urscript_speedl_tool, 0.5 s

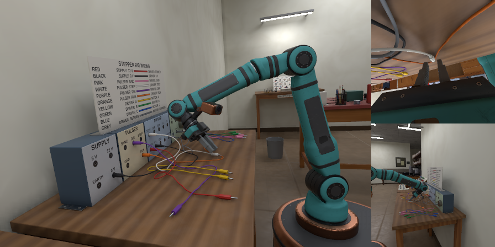R 87 279 888, 58 71 -40, 57 0 82, 22. Camera 310, -2 18 98, 100 9 0

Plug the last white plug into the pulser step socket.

speedl(in_tool([0.008, 0.003, 0.012, 0.00, -0.05, 0.00]), a=5)
rq_move(255)
